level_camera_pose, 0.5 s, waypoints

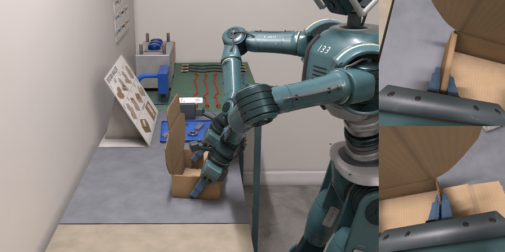R 9 685 1602, -60 80 7, 12 1 99, 2. L 6 705 1389, -52 85 7, 14 0 99, 10. Base. Camera 727, -1 34 94, 100 2 0
R502671651440580507512501599002 L502676597448585507514500599010 B500500500

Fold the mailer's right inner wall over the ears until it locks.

R502672650442581506511501599024 L501677597448585507514500599000
